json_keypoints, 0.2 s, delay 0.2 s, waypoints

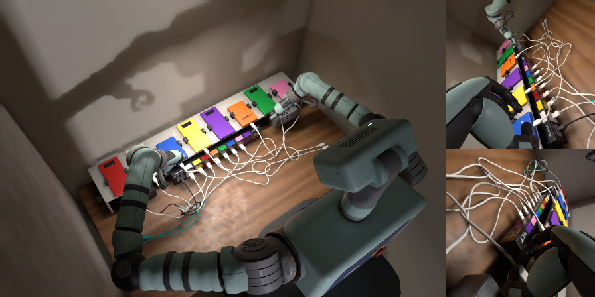R 539 -272 895, 29 0 -96, -2 100 -1, 8, tips 16 25 91, 16 53 93, 5 38 52. L 473 228 1043, 9 2 -100, -26 97 0, 9, tips 15 -24 90, 14 -55 92, 5 -36 62. Base. Camera -86 446 2074, 44 -32 -84, -56 -83 2
{"right": {"points": [503.9, -272.4, 1010.0, 539.2, -286.1, 895.3, 538.5, -258.3, 895.2], "thumb": [16.5, 25.0, 90.6], "index": [15.6, 52.6, 92.8], "middle": [5.3, 38.3, 52.4]}, "left": {"points": [462.1, 225.4, 1162.3, 468.8, 241.8, 1042.7, 476.2, 213.4, 1042.8], "thumb": [14.6, -23.7, 90.4], "index": [14.4, -55.2, 91.8], "middle": [5.5, -36.2, 62.5]}, "base": [0.0, 0.0, 0.000]}

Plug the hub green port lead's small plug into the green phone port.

{"right": {"points": [499.1, -270.3, 1007.6, 535.6, -283.7, 893.2, 535.5, -256.2, 893.3], "thumb": [14.4, 25.8, 90.6], "index": [15.0, 53.8, 91.8], "middle": [5.3, 36.2, 61.3]}, "left": {"points": [462.4, 225.2, 1162.2, 468.8, 242.3, 1042.7, 476.3, 213.5, 1042.6], "thumb": [14.6, -23.3, 90.7], "index": [14.2, -54.9, 91.7], "middle": [5.5, -36.2, 62.7]}, "base": [-0.1, 0.0, 0.000]}
